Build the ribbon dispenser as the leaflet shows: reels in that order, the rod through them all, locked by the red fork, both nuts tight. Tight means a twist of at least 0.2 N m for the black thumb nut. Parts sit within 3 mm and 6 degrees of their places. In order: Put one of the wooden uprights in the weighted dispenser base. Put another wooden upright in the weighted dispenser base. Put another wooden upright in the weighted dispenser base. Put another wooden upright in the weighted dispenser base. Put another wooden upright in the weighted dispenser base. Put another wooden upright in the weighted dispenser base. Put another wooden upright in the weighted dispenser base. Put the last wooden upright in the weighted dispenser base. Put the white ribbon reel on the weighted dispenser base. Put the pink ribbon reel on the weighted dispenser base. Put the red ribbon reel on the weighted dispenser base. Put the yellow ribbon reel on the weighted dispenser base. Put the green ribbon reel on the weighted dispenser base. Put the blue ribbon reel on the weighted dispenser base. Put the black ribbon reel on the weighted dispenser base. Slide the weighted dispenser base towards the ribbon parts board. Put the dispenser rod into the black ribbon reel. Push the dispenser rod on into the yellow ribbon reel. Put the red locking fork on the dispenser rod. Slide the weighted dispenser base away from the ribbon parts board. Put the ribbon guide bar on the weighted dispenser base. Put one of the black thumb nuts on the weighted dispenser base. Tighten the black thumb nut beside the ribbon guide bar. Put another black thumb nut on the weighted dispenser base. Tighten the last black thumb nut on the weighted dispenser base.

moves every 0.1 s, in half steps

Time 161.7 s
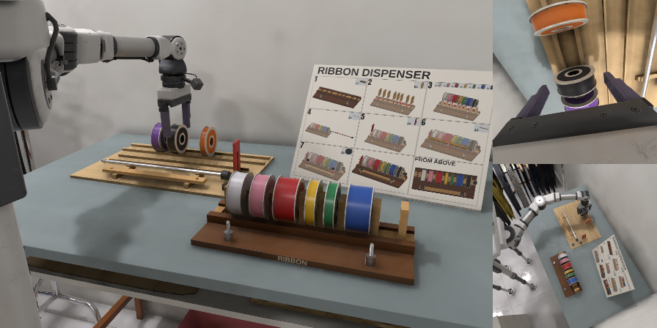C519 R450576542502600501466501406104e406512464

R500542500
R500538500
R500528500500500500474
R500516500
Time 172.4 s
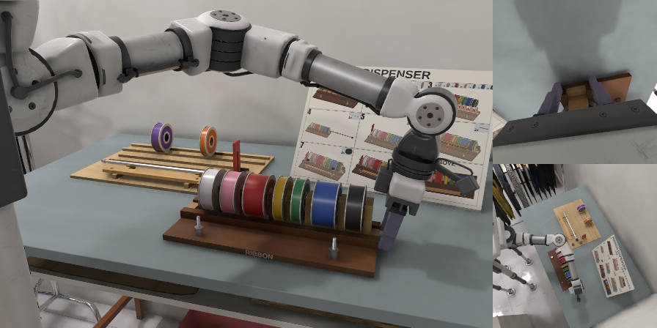C519 R560589411482598507466501406051e491508439

R456502516
R456502516
R457502518
R457502518
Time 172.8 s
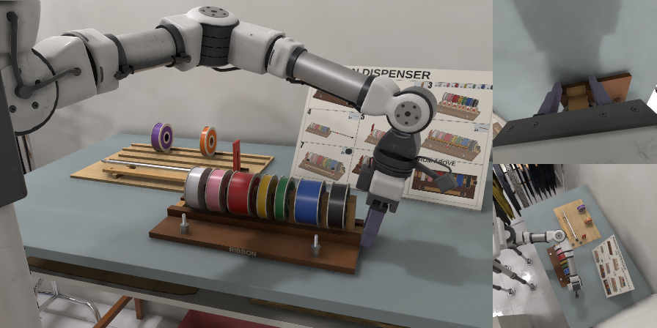C519 R553589413482598507466501406051e486507444

R456502516
R461502516
R476502510
R495500503
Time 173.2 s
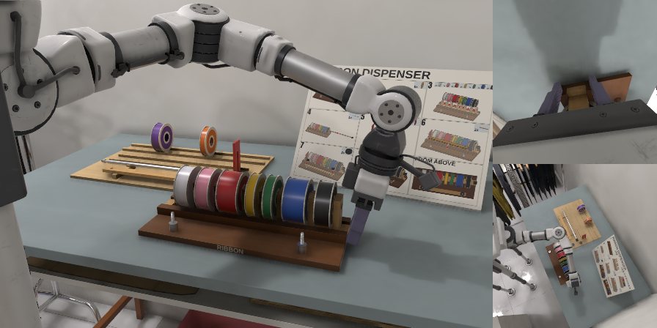C519 R548589415482598507466501406051e482505447

R500480500497502499500
R502454499496502493500
R498428501495500487500
R495416503493500483500
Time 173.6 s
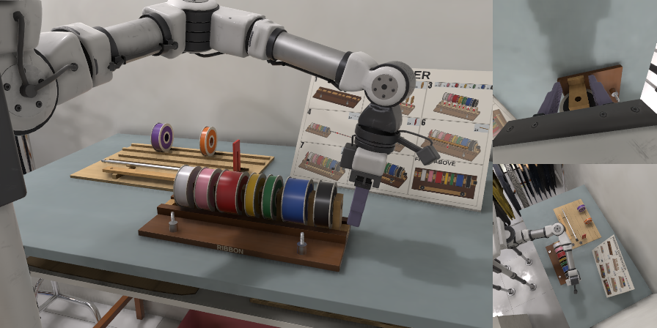C519 R548578415489599504466500406051e478501449

R491414505493500483500
R492420502494500485500
R494440501495500487500
R497460502497500490500
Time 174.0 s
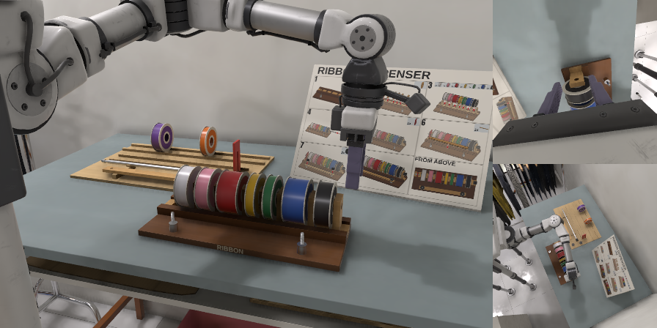C519 R546563416500600500465500406051e467493453

R498478501
R500486500499500498500
hold
R498498501
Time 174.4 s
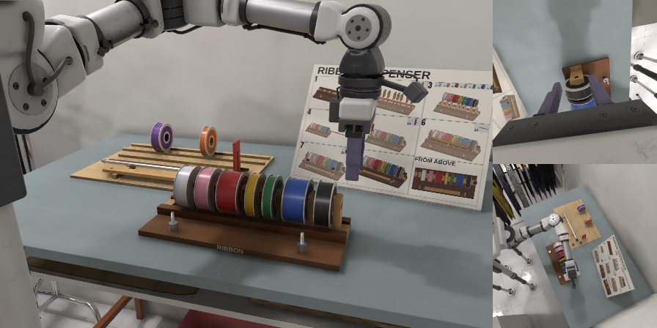C519 R546560416501600500465500406051e465491454

hold
hold
hold
R487500513500500500478
R470498527
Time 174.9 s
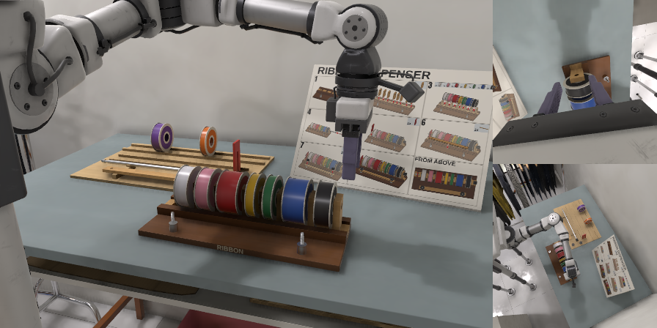C519 R545560417501600500465500406051e464491454

R448498546
R431500561
R421500572
R418500574500498500500
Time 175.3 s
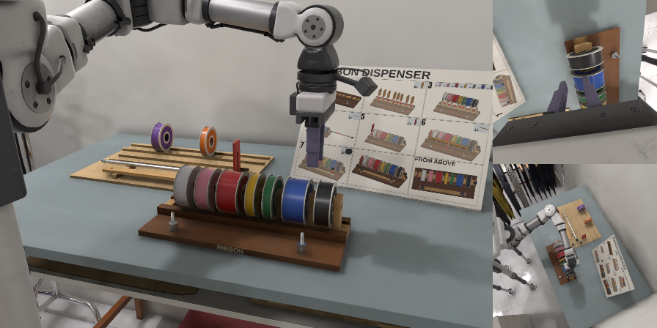C519 R529560431501600500465500406029e448490460

R416500575
R415500573
R415500573
R416500575
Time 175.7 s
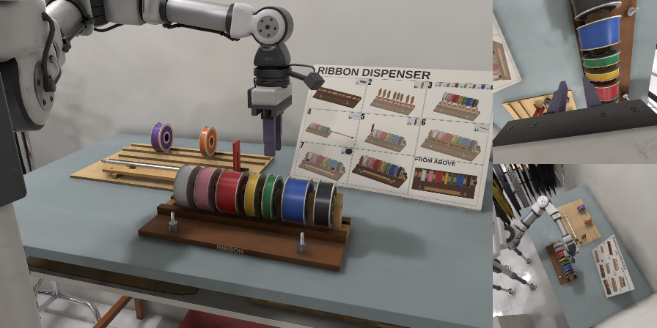C519 R514560445502600500466501406029e426490462

R416500575
R416500575
R416500575
R416500575
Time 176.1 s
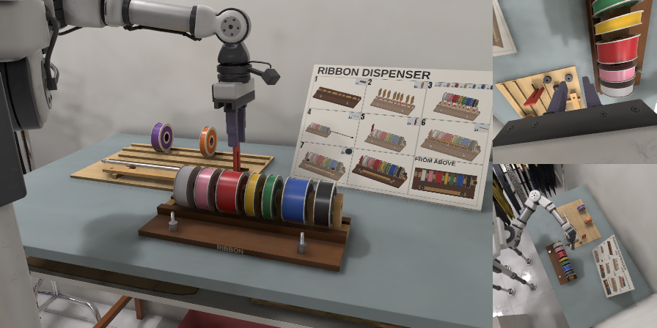C519 R493560463502600500466501406029e406491460

R416500575500500500500
R416500575
R416500575
R416502575
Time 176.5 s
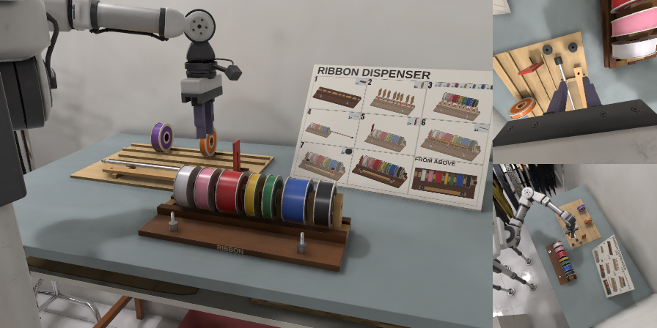C519 R475560479502600500466501406029e390493455

R415504573
R419508571
R428528563
R441552553
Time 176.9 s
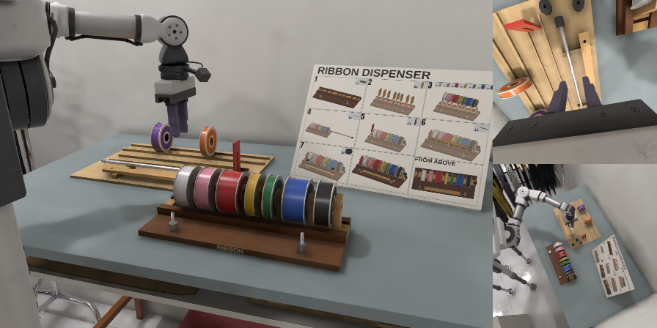C519 R459564493502600500466501406029e380497450

R460570535
R480578517
R494564506
R500544500
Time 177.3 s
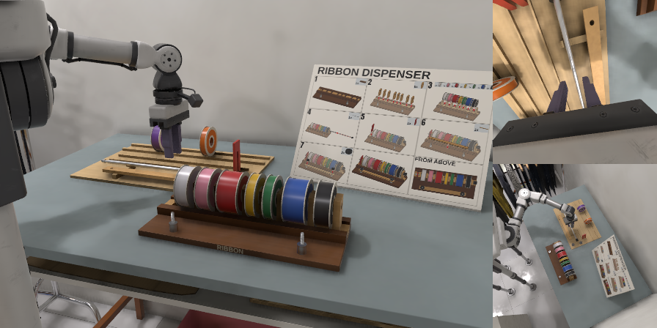C519 R455578497502600500466501406029e378504451

R500524500
R502514499
R500506500
R500502500
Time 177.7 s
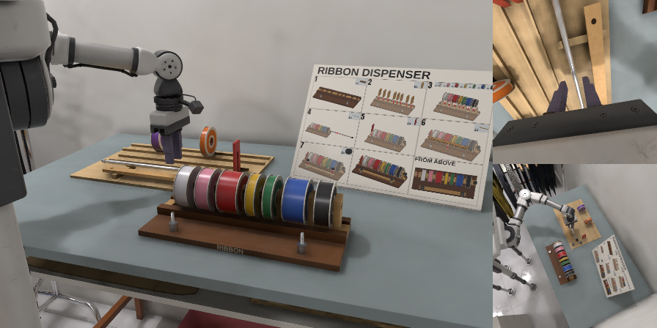C519 R455581497502600500466501406029e378506451

hold
R500500500
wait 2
R500518500
R499536498
R501544497
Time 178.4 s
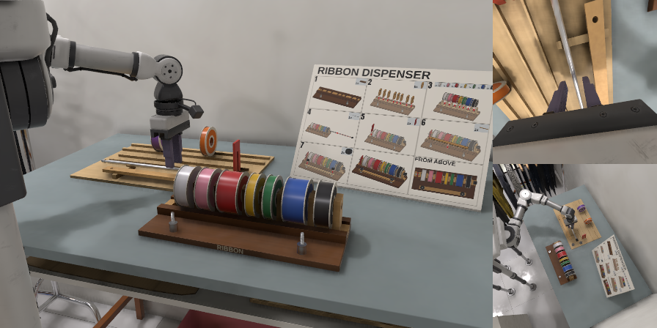C519 R454585497502600501466501406029e378508452

R502538499501500502470
R500522500
R500508500500500500500
hold
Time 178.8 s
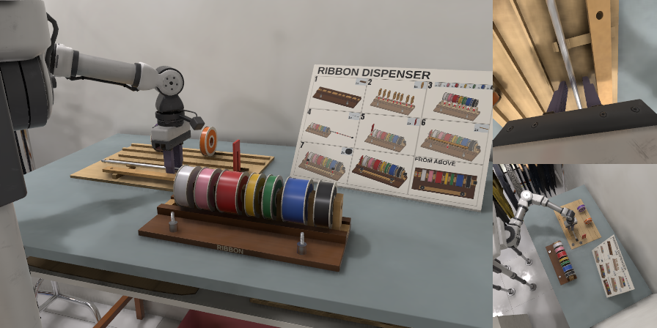C519 R455591497501600501466501406026e379511452

hold
hold
R500496500
R500480500
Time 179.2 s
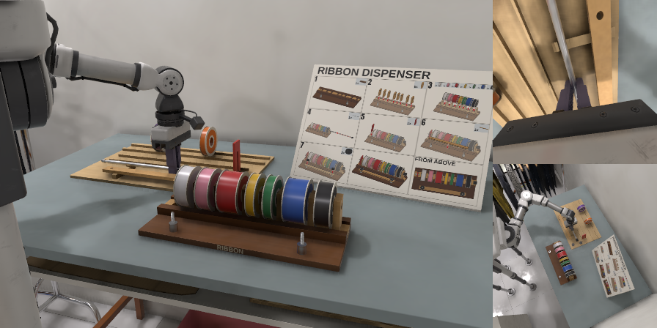C519 R455590497501600501466501406009e379511452

R500458500
R500428500
R503404498
R520392486
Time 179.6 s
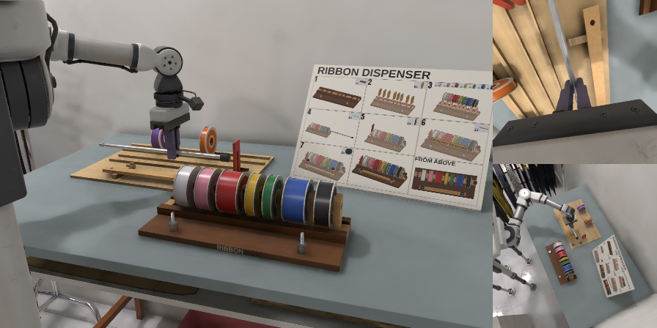C519 R455576496501600501466502406009e378503451

R541394471
R573428450
R596466434
R608490427
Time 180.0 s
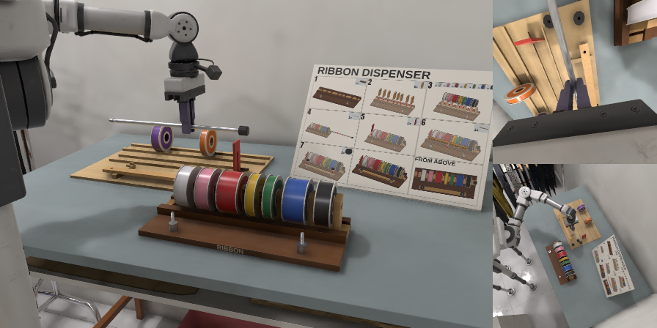C519 R469561486501600501466501406009e386494453

R609496425
R608498423
R609500425
R611500424
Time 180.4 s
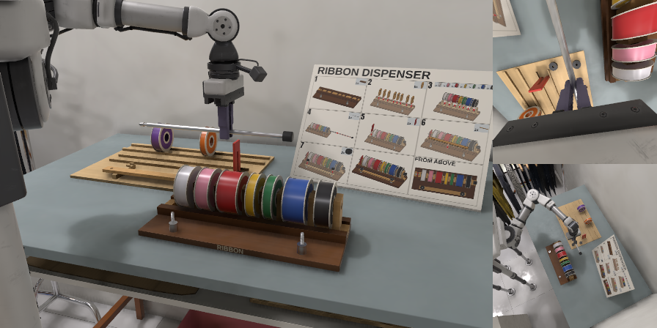C519 R492560470501600501466501406009e404492460

R611500424
R609500425
R609500425
R609500425
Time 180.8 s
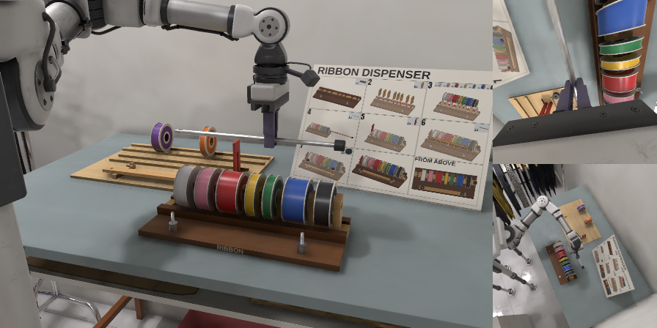C519 R513560456501600500466501406009e427491463

R609500425
R609500425
R609500425
R609498425
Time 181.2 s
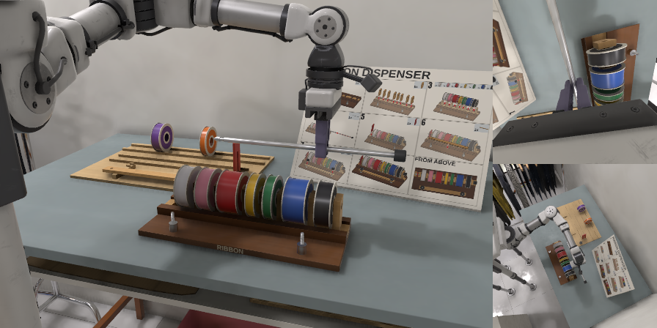C519 R540560438501600500466500406009e453492459

R609500425
R607500426
R607500426
R609500425
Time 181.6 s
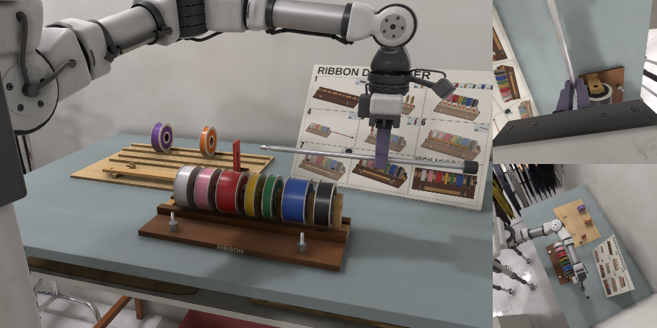C519 R563560421501600499466500406009e477495448

R609500425
R609500425
R607504426502500499500
R598518433
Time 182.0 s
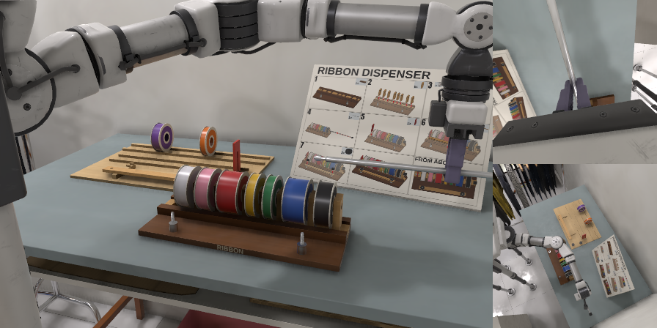C519 R586560405501600499466499406009e499500428

R581538445
R547562470
R517576493
R502566503
